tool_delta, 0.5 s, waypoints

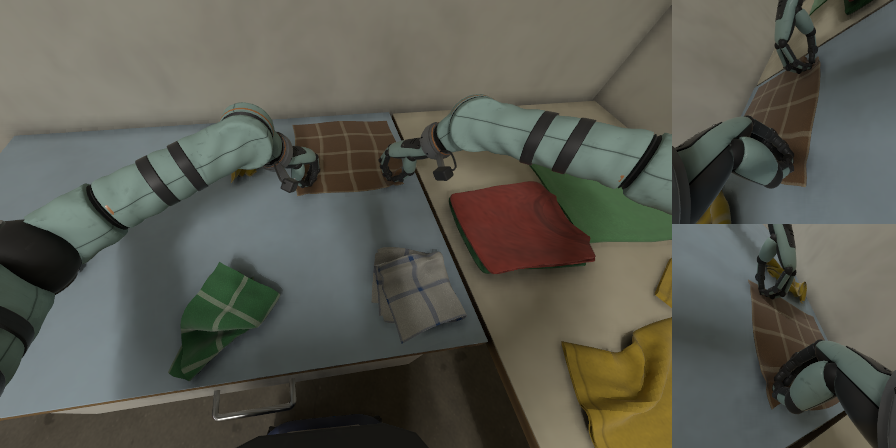R 137 430 426, -1 100 1, -80 -1 60, 2, tips 14 38 99, 17 49 102, 4 55 103. L -53 430 403, 1 100 1, -60 2 -80, 0, tips 15 -41 97, 17 -48 102, 4 -54 102. Base. Head -5 38. Camera 566, 2 82 58, 100 -2 0

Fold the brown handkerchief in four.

R500502501500500500498t501506498i500491498m500492500 L500496501500500499514t499514507i501494504m500502503 B500500500
